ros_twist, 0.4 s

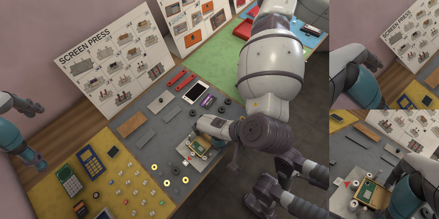R 478 241 42, 1 3 -100, 100 1 1, 34, tips 21 20 153, 21 93 155, 9 55 78. L 704 583 326, 0 0 -100, -95 30 0, 119, tips 21 14 152, 30 -130 154, 6 -130 154. Camera 395 442 648, 41 -26 -88, -68 -72 -10

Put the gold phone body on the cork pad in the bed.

right_twist: {linear: {x: 0.000, y: 0.000, z: -0.024}, angular: {x: 0.00, y: 0.00, z: 0.00}}
right_gripper: {position: 0.018}
right_thumb: {thumb_x: 0.000, thumb_y: 0.000, thumb_z: 0.000}
right_index: {index_x: 0.000, index_y: 0.000, index_z: 0.000}
right_middle: {middle_x: 0.000, middle_y: 0.000, middle_z: 0.000}
left_twist: {linear: {x: 0.000, y: 0.000, z: 0.000}, angular: {x: 0.00, y: 0.00, z: 0.00}}
left_gripper: {position: 0.119}
left_thumb: {thumb_x: 0.000, thumb_y: 0.000, thumb_z: 0.000}
left_index: {index_x: 0.000, index_y: 0.000, index_z: 0.000}
left_middle: {middle_x: 0.000, middle_y: 0.000, middle_z: 0.000}
